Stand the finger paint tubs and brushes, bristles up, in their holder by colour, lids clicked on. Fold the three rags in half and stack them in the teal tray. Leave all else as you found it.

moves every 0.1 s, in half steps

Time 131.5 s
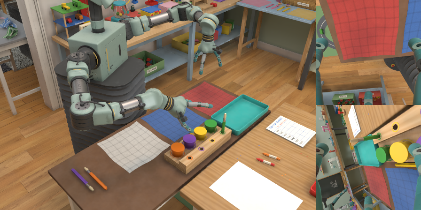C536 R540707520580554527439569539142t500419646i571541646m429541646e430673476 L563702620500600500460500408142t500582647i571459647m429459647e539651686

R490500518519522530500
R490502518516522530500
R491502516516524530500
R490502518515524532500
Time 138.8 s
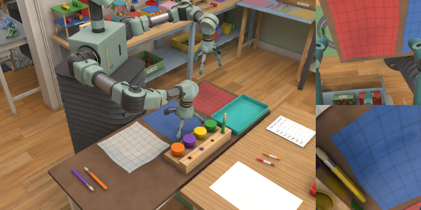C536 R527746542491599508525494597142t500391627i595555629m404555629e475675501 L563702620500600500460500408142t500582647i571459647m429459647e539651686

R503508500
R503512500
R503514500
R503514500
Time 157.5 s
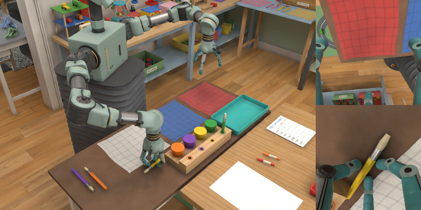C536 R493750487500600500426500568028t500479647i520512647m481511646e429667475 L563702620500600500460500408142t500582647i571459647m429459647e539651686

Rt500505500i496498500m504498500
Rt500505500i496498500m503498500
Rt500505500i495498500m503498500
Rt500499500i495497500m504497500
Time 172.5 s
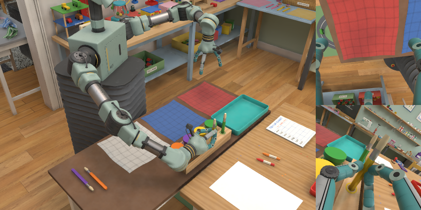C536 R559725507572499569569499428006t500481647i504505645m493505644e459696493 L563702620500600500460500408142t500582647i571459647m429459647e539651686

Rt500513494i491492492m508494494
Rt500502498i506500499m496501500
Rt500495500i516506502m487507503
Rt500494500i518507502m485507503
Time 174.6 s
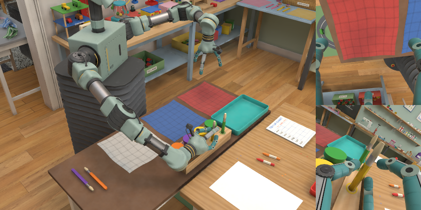C536 R559725507572499569569499428034t500475646i522513646m478513647e462690493 L563702620500600500460500408142t500582647i571459647m429459647e539651686

R480494483
R467480468
R456458459
R447448451503506503500
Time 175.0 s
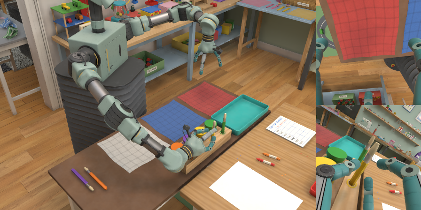C536 R554722502572499569569499428034t500475646i522513646m478513647e459687490 L563702620500600500460500408142t500582647i571459647m429459647e539651686

R437452445506516505500
R425466440508526509500
R419478438509532511500
R419484440508536515500
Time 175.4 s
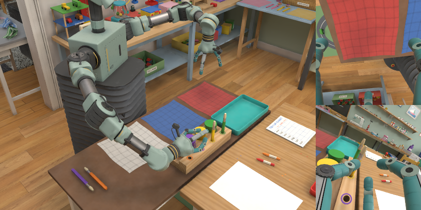C536 R545716493579499561561504421034t500475646i522513646m478513647e442676479 L563702620500600500460500408142t500582647i571459647m429459647e539651686

R421488444507536517500
R424488447504538517500
R423492449501536517500
R424492453501538517500
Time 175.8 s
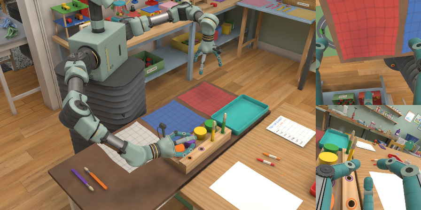C536 R529714482591506540539512409034t500475646i522513646m478513647e421670474 L563702620500600500460500408142t500582647i571459647m429459647e539651686

R425492456500536518500
R426492460499536520500
R426494460497534521500
R427496463496534523500
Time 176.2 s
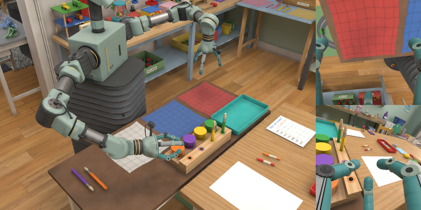C536 R518713474596515522520515403034t500475646i522513646m478513647e400668473 L563702620500600500460500408142t500582647i571459647m429459647e539651686

R427496465496534523500
R434496472497530521500
R447498475497526519500
R460500481497520516500
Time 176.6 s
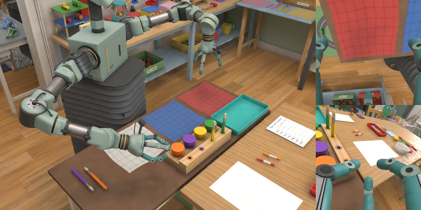C536 R504712467596529501497514401034t500475646i522513646m478513647e383670477 L563702620500600500460500408142t500582647i571459647m429459647e539651686

R468502488497516513500e456520514
R464502490497516516500e455528519
R448504487497520519500
R437500485496524526500
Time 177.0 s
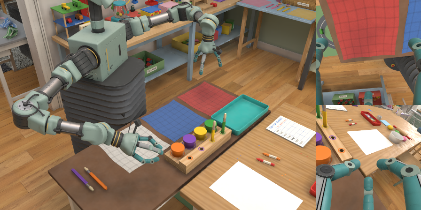C536 R496712463592537491486511402034t500475646i522513646m478513647e375674480 L563703620500600500460500408142t500582647i571459647m429459647e539652686

R426500481496528529500e441526528
R425502482496528531500e445512526
R421504484498528533500
R422504485500526534500
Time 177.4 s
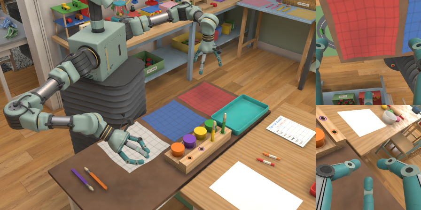C536 R484713460584550477470506405034t500475646i522513646m478513647e366678484 L563702620500600500460500408142t500582647i571459647m429459647e539651686

R421504487501524535500
R421506490503522537500
R422506493505520536500
R423506497507520538500
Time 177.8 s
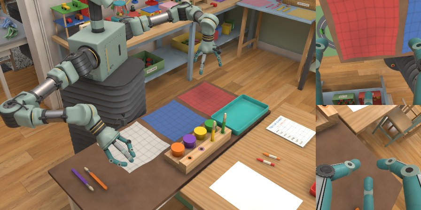C536 R468714457566567466456498410034t500475646i522513646m479513647e361678487 L563702620500600500460500408142t500582647i571459647m429459647e539651686

R425508498510520538500
R426508502511518536500e488498508
R429510505515518534500
R431510506518516534500
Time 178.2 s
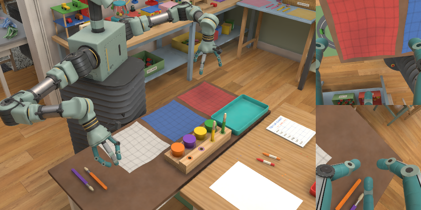C536 R456716457549580464448494415034t500475646i522513646m479513647e359677488 L563702620500600500460500408142t500582647i571459647m429459647e539651686

R434510506521516534500
R437510509522516533500
R441510510523516531500
R445512511526516528500
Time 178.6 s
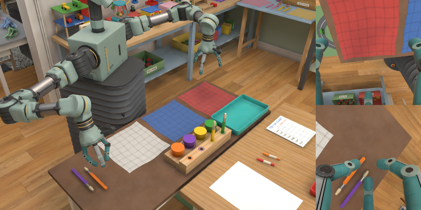C536 R442718458527592472440494420034t500475646i522513646m479513647e359674488 L563702620500600500460500408142t500582647i571459647m429459647e539651686

R448512511529516528500
R450510512530518526500
R454510513530518526500e507498495
R455514512528518522500
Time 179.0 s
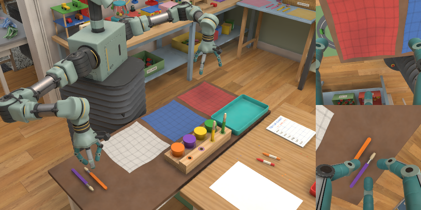C536 R432720460510599487433497426034t500475646i522513646m479513647e361672487 L563702620500600500460500408142t500582647i571459647m429459647e539651686

R455524512525514520500
R454540507519512514500
R454560505
R456576502
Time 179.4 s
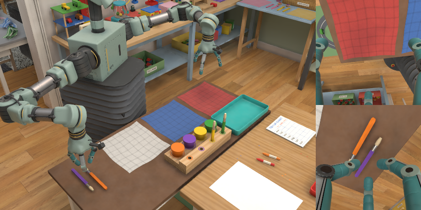C536 R424727462501600500428500431034t500475646i522513646m479513647e359673488 L563702620500600500460500408142t500582647i571459647m429459647e539651686

R469578502502500501500
R483570501e484516512
R497554500
R503538500
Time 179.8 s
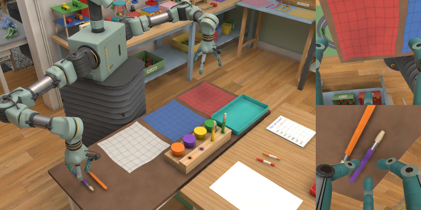C536 R419739462500600500428500431034t500475646i522513646m479513647e356675490 L563702620500600500460500408142t500582647i571459647m429459647e539651686

R502520501
R502508501
hold
hold
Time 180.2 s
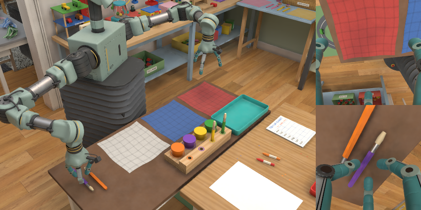C536 R419742462500600500428500431034t500475646i522513646m479513647e356675490 L563702620500600500460500408142t500582647i571459647m429459647e539651686

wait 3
R504498501
hold
hold
R503498500
hold
hold
R502506501
R502512501
R502518501
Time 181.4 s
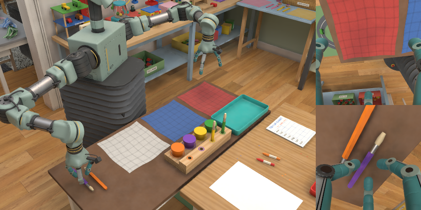C536 R419742462500600500428500431034t500475646i522513646m479513647e356675490 L563702620500600500460500408142t500582647i571459647m429459647e539651686

R502518501
R502520501
R502518501
R502518501
